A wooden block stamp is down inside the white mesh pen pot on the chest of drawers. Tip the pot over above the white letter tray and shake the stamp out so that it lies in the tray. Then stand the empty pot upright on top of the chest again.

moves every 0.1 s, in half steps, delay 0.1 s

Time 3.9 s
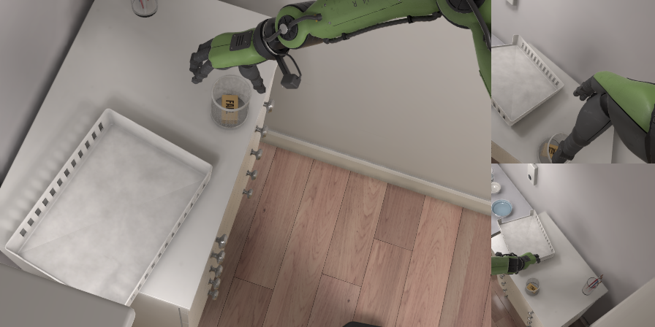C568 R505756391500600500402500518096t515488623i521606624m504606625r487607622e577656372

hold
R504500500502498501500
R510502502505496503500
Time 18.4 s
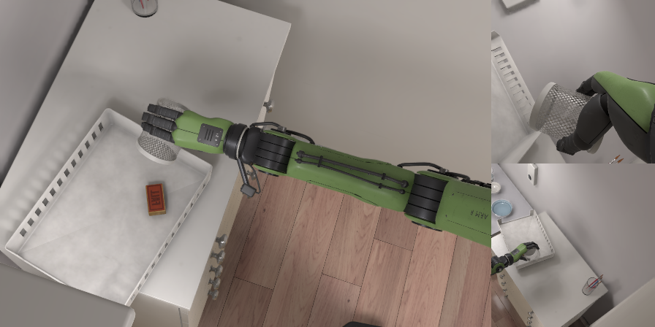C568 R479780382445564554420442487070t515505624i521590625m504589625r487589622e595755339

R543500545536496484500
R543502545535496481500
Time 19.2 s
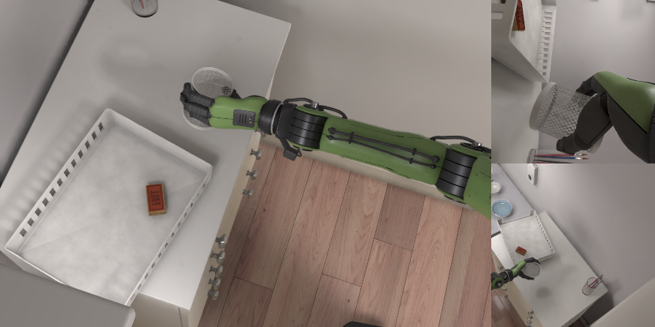C568 R497784400454545576411476460070t516505624i521590625m504589625r487589622e607750348

R546560539532496480500
R536572531524496483500
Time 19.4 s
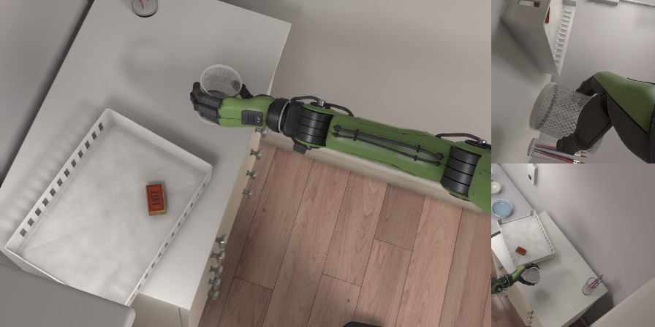C568 R502789404455539580411488456070t516505624i521590625m504589625r487588622e609750349

R524572520517498488500
R512560508510500494500
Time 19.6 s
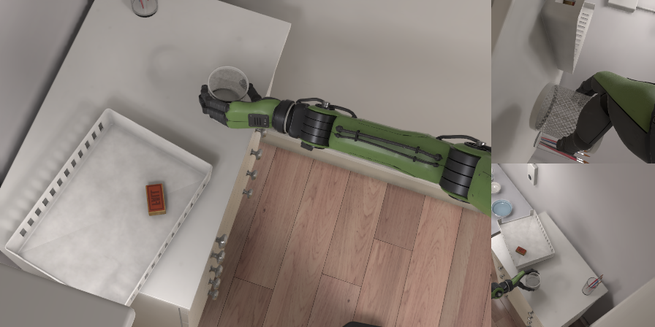C568 R505796407456535583411496454069t516505624i521590625m504589625r487588622e609750349

R504544502
R500530500501502498500
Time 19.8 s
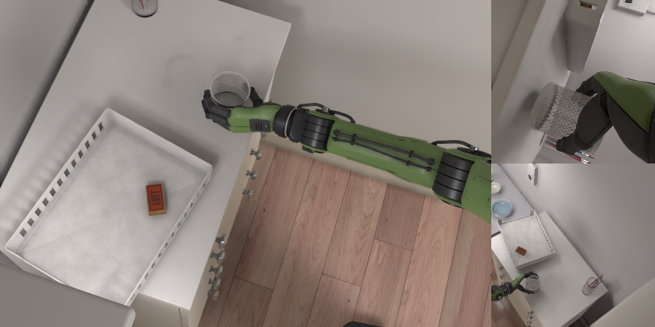C568 R506802408457533584411499454069t516505624i521590625m504589625r487588622e606752347

R501524498
R501514498
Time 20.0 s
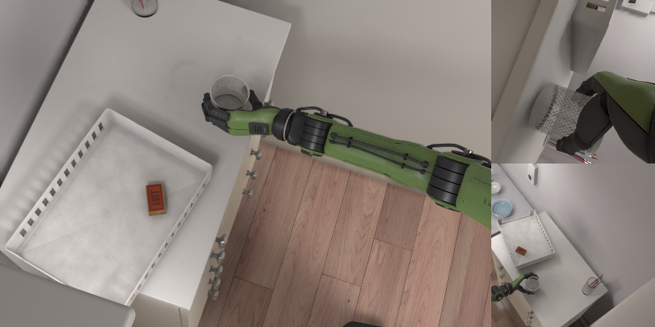C568 R506805408458534584411500455069t516505624i521590625m504589625r487588622e603752345

hold
hold
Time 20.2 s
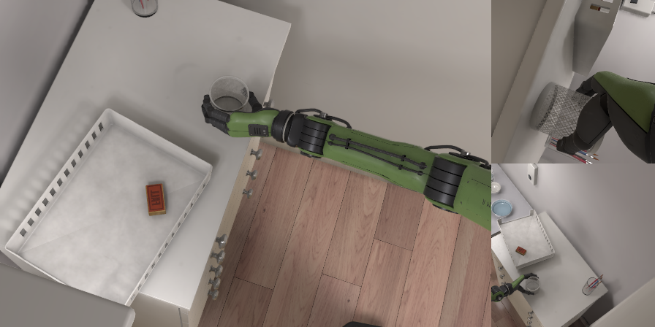C568 R506806408458534584411500455069t515505624i521590625m504589625r487589622e602752345

Rt500520499i500489500m500495500r501497500
Rt500507500i500496500m500498500r500499500
Rt500499500i500501500m500501500r500501500
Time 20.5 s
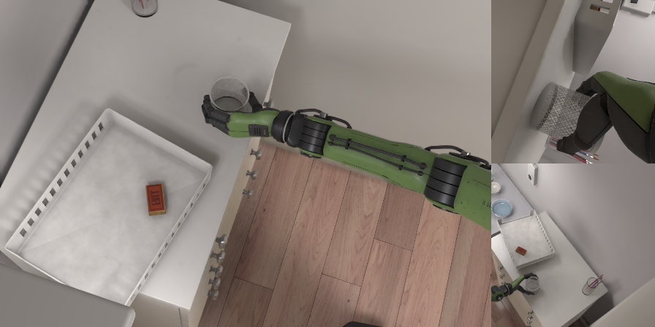C568 R506806408458534584411500455070t515505624i521590625m504589625r487589622e602752345

Rt500498500i500502500m500502500r500502500
Rt500497500i500503500m500503500r500503500
Rt501497500i500504500m500504500r500504500
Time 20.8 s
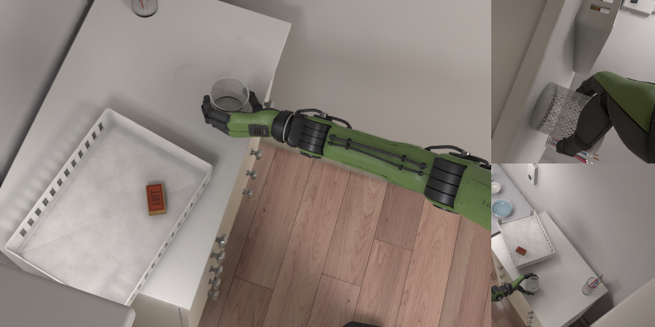C568 R507806408458534584411500455076t515502624i521594625m504592625r487592622e602752345

Rt501489500i500509500m500509500r500510500
Rt500491500i500507500
Rt500495500i500502500
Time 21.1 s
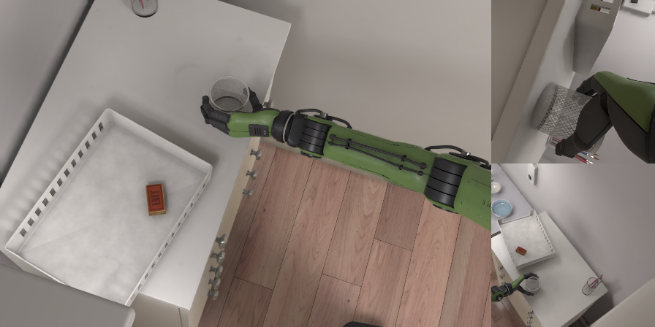C568 R507806408458534584411500455083t515498624i521598625m504596625r487595622e602752345

Ri500499500m500501500
Rt500497499i500503499m500504500r500504500
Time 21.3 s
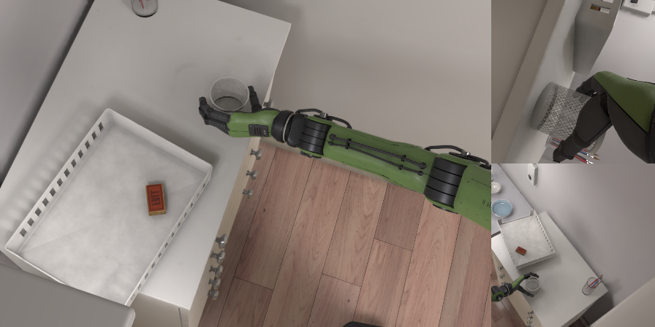C568 R507806408458534584411500455092t515493624i521600625m504600625r487601622e602752345

R503496493500498500500t500495499i500506499m500506500r500506500
R510490483500496500500
R520480467498492499500
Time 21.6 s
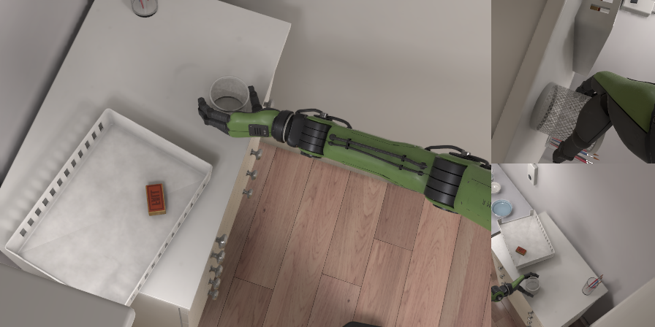C568 R507806407457534584411500455096t515490623i521604625m504604625r487604622e603753345

R531468453496490498500
R542456436495486496500
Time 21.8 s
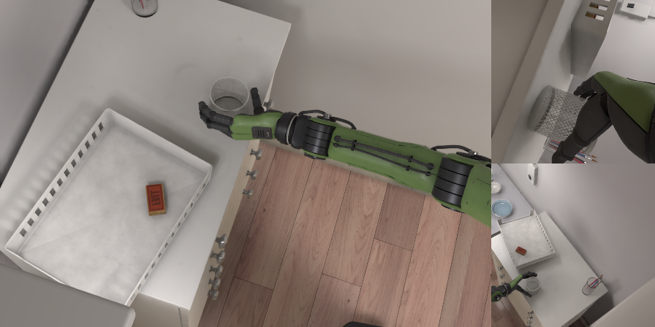C568 R509803403455535582412500452096t515488623i521606624m504606625r487607622e612752346

R548448427494484493500
R544446430494484493500
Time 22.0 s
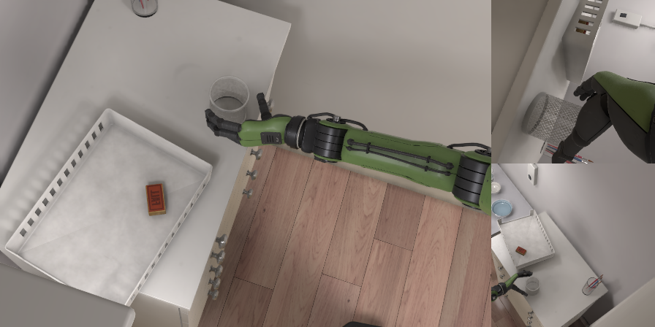C568 R512800398452537580414501448096t515488623i521606624m504606625r487607622e617751347

R537450440494486493500
R525462457496490494500
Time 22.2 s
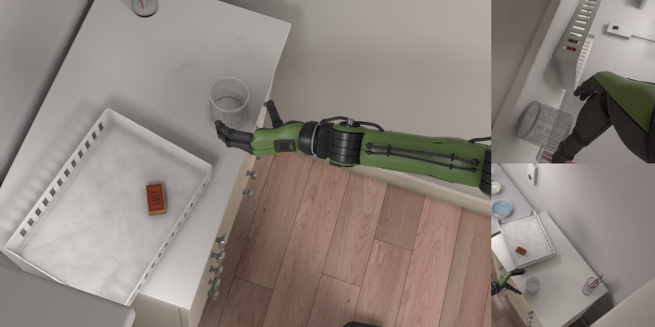C568 R517795391449539576417502444096t515488623i521606624m504606625r487607622e627748350

R516476472497492496500
R507488486
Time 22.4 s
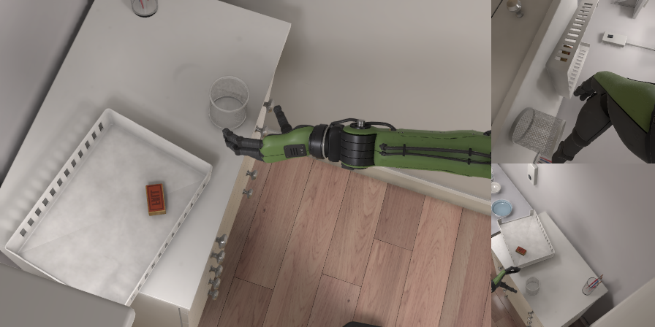C568 R520791386447542574420503441096t515488623i521606624m504606625r487607622e632744353

hold
hold
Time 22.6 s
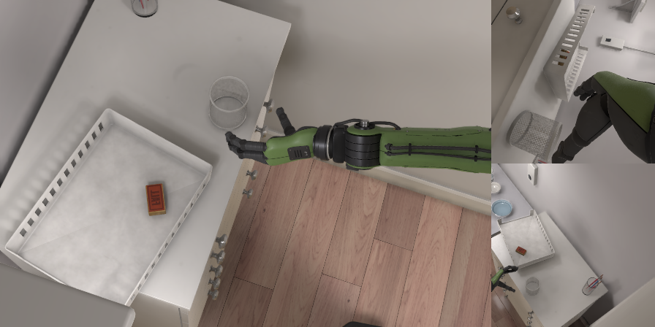C568 R521789384446542573421503439096t515488623i521606624m504606625r487607622e634742354

hold
hold
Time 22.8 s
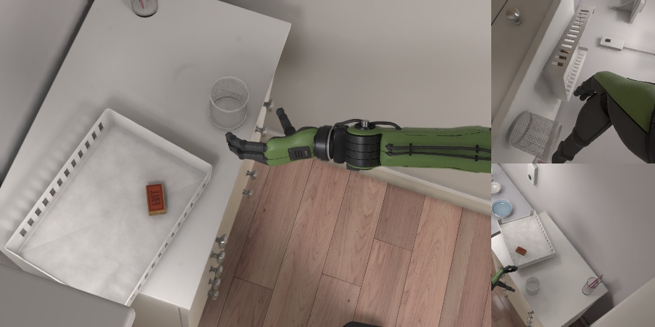C568 R521789384446543572421503439096t515488623i521606624m504606625r487607622e634742354

hold
hold
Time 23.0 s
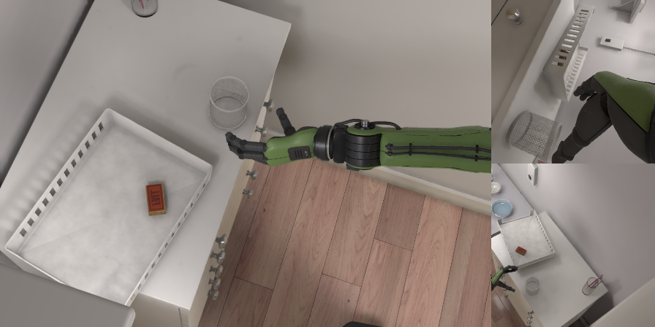C568 R521789384446543572421503439096t515488623i521606624m504606625r487607622e634742354

hold
hold
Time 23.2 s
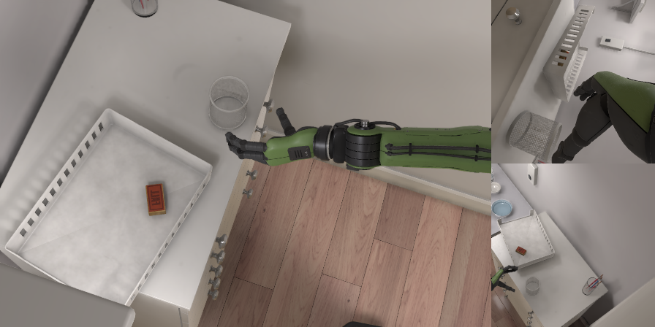C568 R521789384446542572421503439096t515488623i521606624m504606625r487607622e634742354

hold
hold
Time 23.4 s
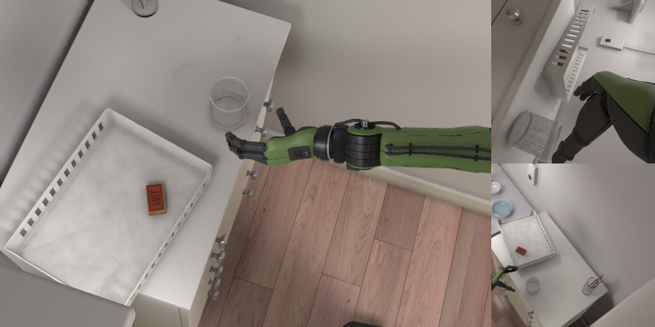C568 R521789384446542572421503439096t515488623i521606624m504606625r487607622e634742354

done
